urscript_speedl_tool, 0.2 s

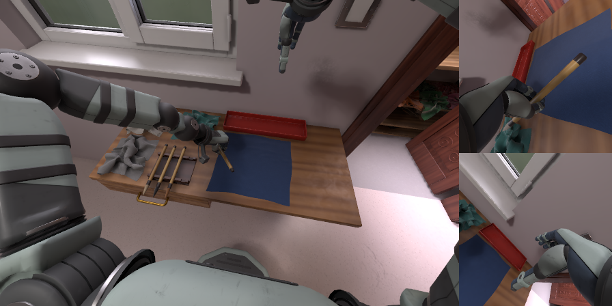R 115 191 388, 0 100 0, 17 0 98, 81, tips 13 -10 103, 18 89 104, 3 90 105, -11 90 102. L -33 532 373, 0 100 0, -82 0 -57, 0, tips 12 -36 103, 18 -42 105, 3 -42 104, -10 -44 102. Base. Head 10 55. Camera 1410, 0 82 57, 100 0 0

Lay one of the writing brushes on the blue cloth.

speedl(in_tool([-0.002, 0.000, 0.000, 0.00, 0.00, 0.00]), a=5) # right
rq_move(0) # right
set_thumb([0.000, 0.000, 0.000]) # right
set_index([0.000, 0.000, 0.000]) # right
set_middle([0.000, 0.000, 0.000]) # right
set_ring([0.000, 0.000, 0.000]) # right
speedl(in_tool([0.039, -0.085, 0.014, 0.01, -0.02, -0.64]), a=5) # left
rq_move(255) # left
set_thumb([0.000, 0.000, 0.000]) # left
set_index([0.000, 0.000, 0.000]) # left
set_middle([0.000, 0.000, 0.000]) # left
set_ring([0.000, 0.000, 0.000]) # left
set_base([0.000, 0.000, 0.00])
set_head([0.00, 0.00])
